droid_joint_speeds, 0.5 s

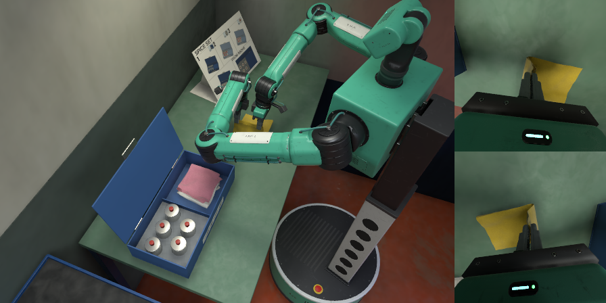R joints 89 12 -113 104 -96 61 -105, 470 50 958, -1 11 -99, -30 95 11, 4. L joints 68 24 -83 92 -110 95 85, 572 84 955, -6 10 -99, 31 -94 -11, 3. Torso joints 762. Base. Camera -140 946 2135, 42 -46 -78, -75 -66 -1

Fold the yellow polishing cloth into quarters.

[-0.08, 0.32, 0.00, 0.09, -0.02, -0.20, -0.29, 0.94, 0.03, -0.33, -0.09, -0.36, -0.01, 0.13, 0.05, 1.00, 0.000, 0.000, 0.000, 0.000]
